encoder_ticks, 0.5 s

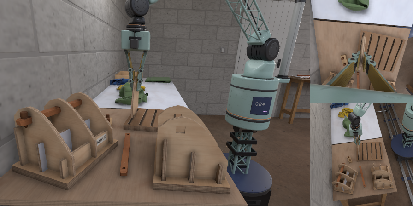R joints 66 45 89 0 47 118, 383 -788 169, 0 0 -100, 7 100 0, 8. Torso joints 157. Camera 1235 -729 338, -96 4 -28, 3 100 4
2797,2555,3055,2049,2579,3394,8,157

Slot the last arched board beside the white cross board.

2742,2528,3052,2047,2614,3219,0,157
